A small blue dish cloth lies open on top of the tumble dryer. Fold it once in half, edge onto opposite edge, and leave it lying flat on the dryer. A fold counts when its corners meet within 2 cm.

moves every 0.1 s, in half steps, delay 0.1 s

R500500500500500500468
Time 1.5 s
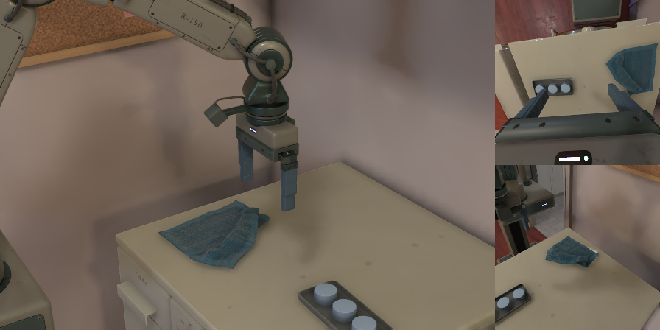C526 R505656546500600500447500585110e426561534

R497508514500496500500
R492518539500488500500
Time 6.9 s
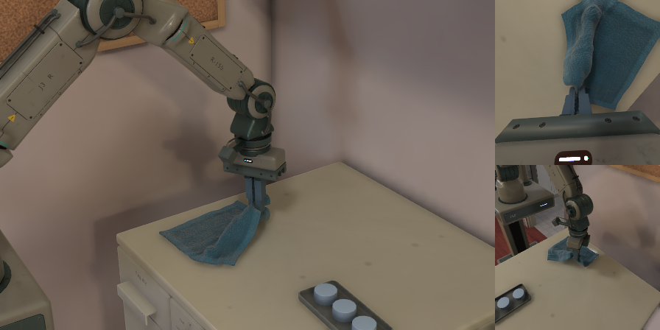C526 R502696601503600499412503548004e444582562

R528520477500538502500
R522524482500534502500
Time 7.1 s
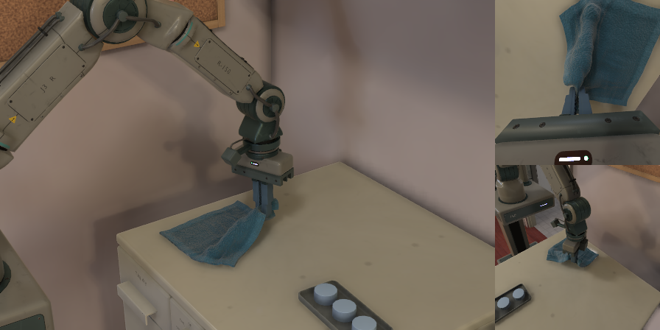C526 R505696599501600499420502560004e446583561

R517524486502528502500
R511522491502522502500
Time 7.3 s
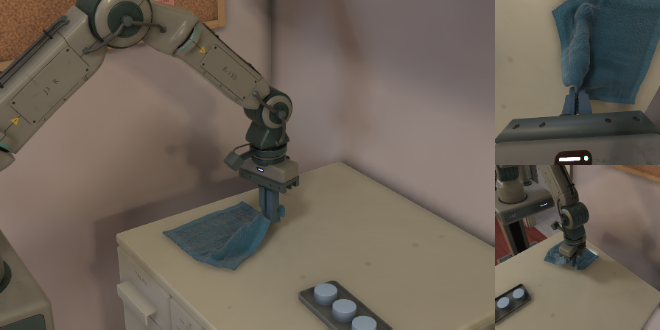C526 R507699597501600499427501569004e448585562

R505514493
R502504498500506500500
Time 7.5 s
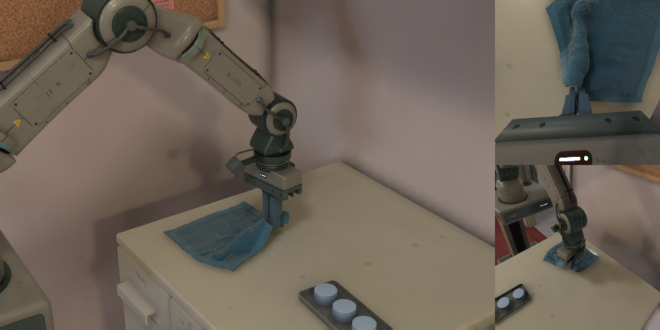C526 R509701596500600500433500574004e449587562

hold
hold
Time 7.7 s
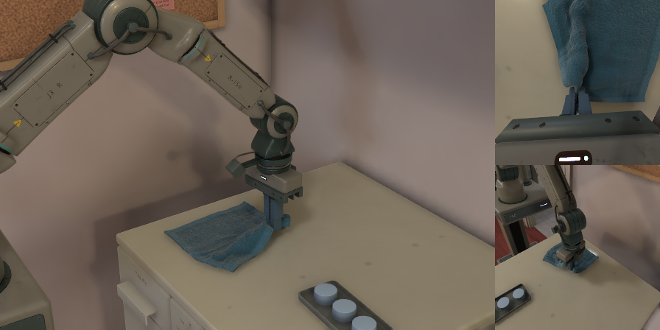C526 R509702595500600500434500575004e449587562

hold
hold
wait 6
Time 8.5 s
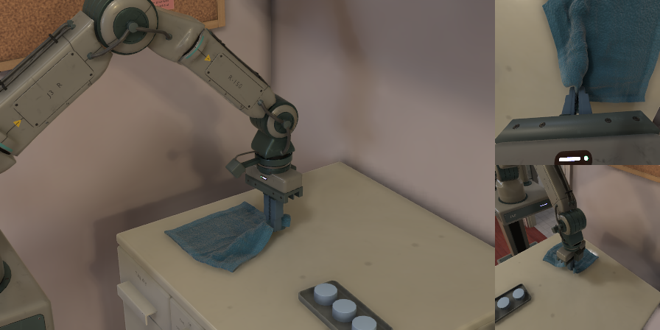C526 R509702595500600500434500575004e449587562

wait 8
R491490495500494500500
R483482490500488500500
R471476487500482500500
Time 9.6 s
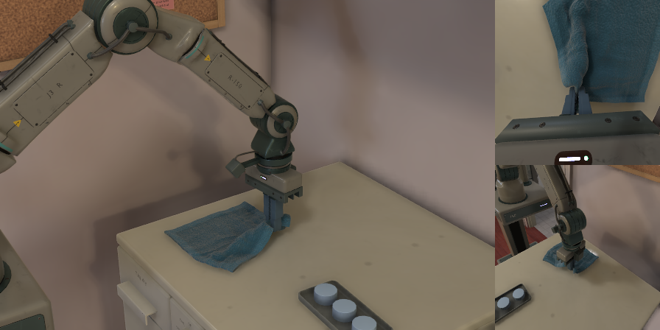C526 R508701595500600500433500574004e449587562

R459480490500476500500
R444484501500468500500
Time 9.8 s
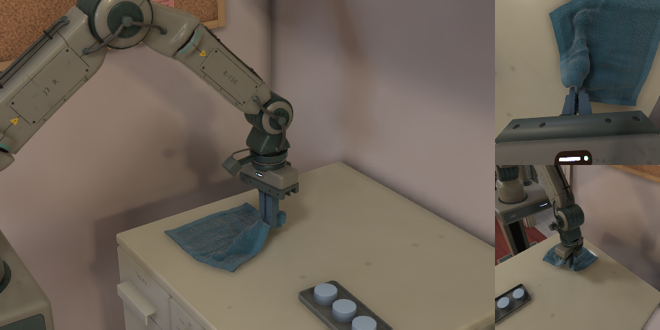C526 R506699594500600500429500570004e447584560

R429490511500464500500
R422496524500466502500
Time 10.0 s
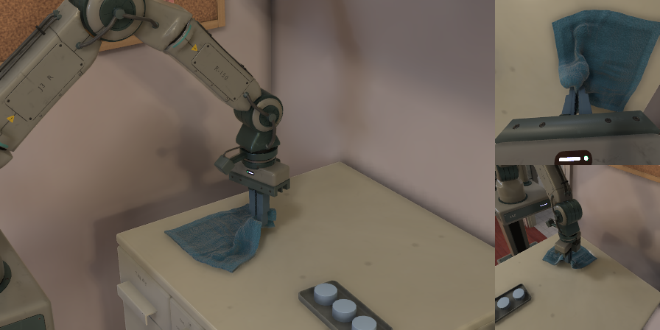C526 R501697593500600500422500562004e444580559

R421504536500470502500
R433512551
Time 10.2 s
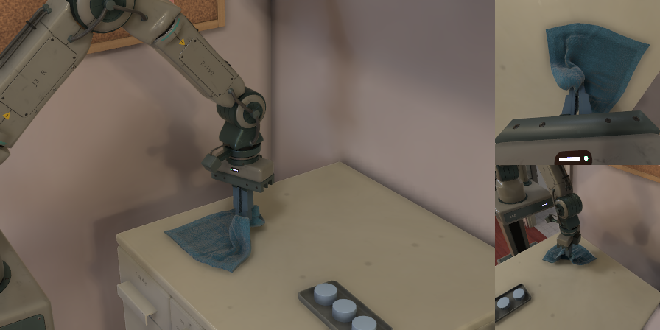C526 R493697595500600500415500552004e441577559

R444516562500498500500
R472518565500516500500
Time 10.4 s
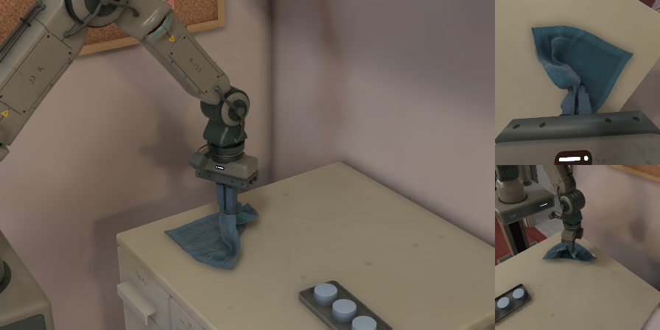C526 R485698600500600500411500546004e438576561

R498516560500530500500
R521512550500538500500
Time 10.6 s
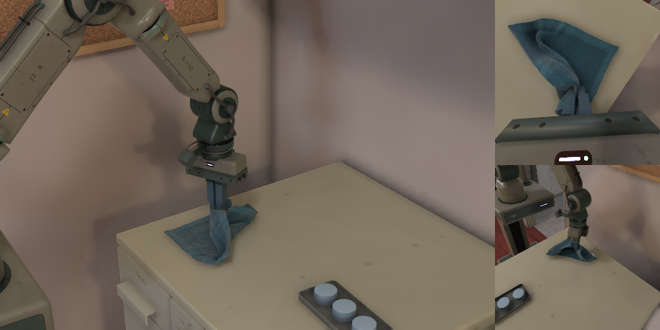C526 R482700607500600500414500550004e437577565

R532506539500538500500
R537504527500536500500
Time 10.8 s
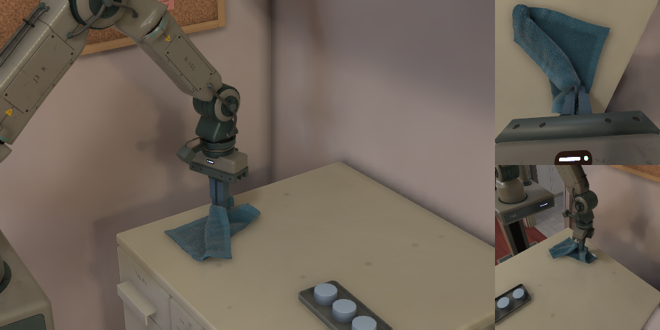C526 R483701612500600500421500561004e437580570

R540502518502532500500
R535502513502526500500
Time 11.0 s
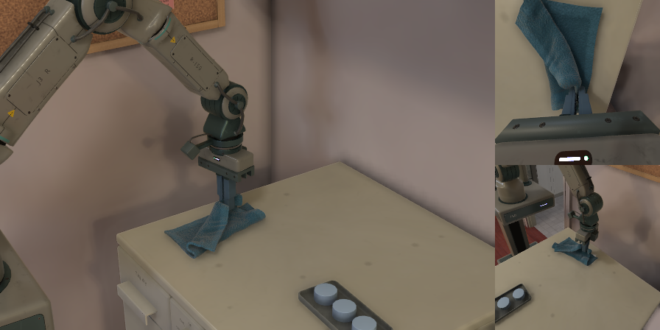C526 R487701615500600500429500570004e438583572

R529500509500520498500
R515500505500512500500
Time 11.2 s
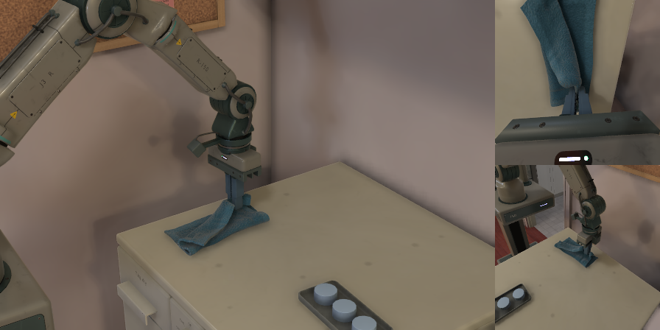C526 R491702617500600500436499577004e440585574

R504498502500506500500
R502498498
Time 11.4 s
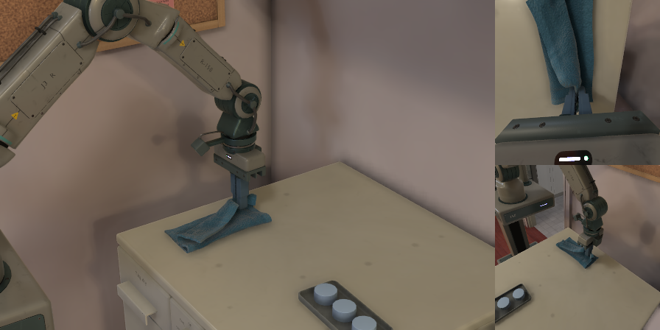C526 R493702618500600500439500580004e440587574

hold
hold
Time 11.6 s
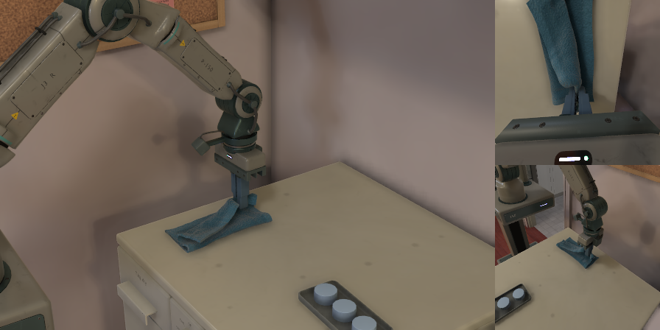C526 R493701617500600500440500580004e440586574

R500508500
R502516498
